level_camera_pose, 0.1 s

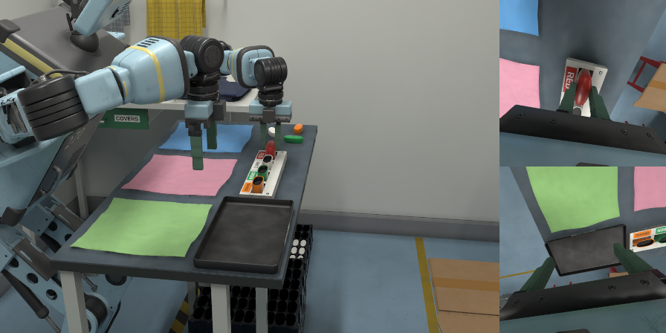R -100 453 1186, 0 100 0, 18 0 98, 110. L 50 584 1590, 0 100 0, 99 0 -17, 25. Base. Camera 642, -1 38 93, 100 2 0
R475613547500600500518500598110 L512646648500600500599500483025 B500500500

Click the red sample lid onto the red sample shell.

L512649648500600500599500483019
